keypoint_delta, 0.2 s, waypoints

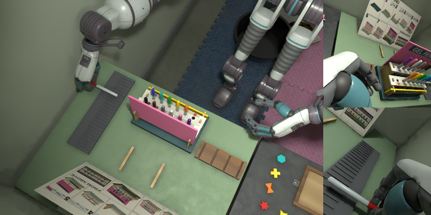R -288 1103 547, -8 100 3, -47 -2 -88, 6, tips 21 43 153, 29 69 155, 6 70 154. L 308 983 377, -65 47 60, 51 -31 80, 40, tips 21 -28 153, 30 -88 155, 6 -88 154. Camera 1147, -1 93 37, 100 1 0

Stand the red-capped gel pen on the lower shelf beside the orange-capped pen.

R529478506478498495484497505t503524491i500484494m500493497 L500500500503499504499502497t500501500i500500500m500500500
